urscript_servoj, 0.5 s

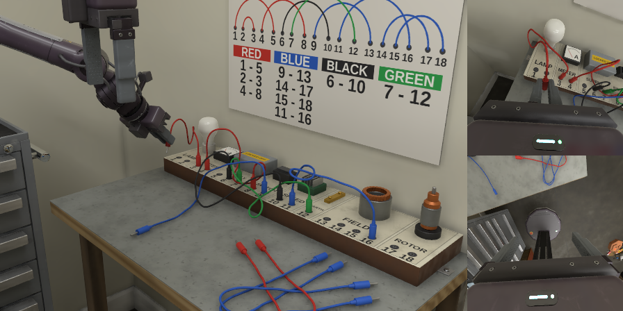R joints 163 25 -114 127 -54 58 -163, 303 -52 379, 0 0 -100, 0 -100 0, 110. L joints 98 74 -121 99 -29 -29 -51, 599 450 116, 67 22 -71, 41 -91 10, 12. Torso joints 735. Base. Camera 106 -675 512, 49 80 -34, 85 -52 0
servoj([2.8444, 0.4415, -1.9865, 2.2109, -0.9464, 1.0072, -2.8525]) # right
rq_move(0) # right
servoj([1.7077, 1.2962, -2.1111, 1.7200, -0.5126, -0.5108, -0.8847]) # left
rq_move(228) # left
set_torso([0.735])
set_base([0.000, 0.000, 0.0000])

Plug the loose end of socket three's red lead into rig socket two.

servoj([2.8463, 0.4420, -1.9864, 2.2144, -0.9429, 1.0064, -2.8483]) # right
servoj([1.3681, 1.1541, -2.1262, 1.5607, 0.3059, -0.7319, -1.3299]) # left
rq_move(254) # left
set_base([0.000, 0.000, 0.0002])
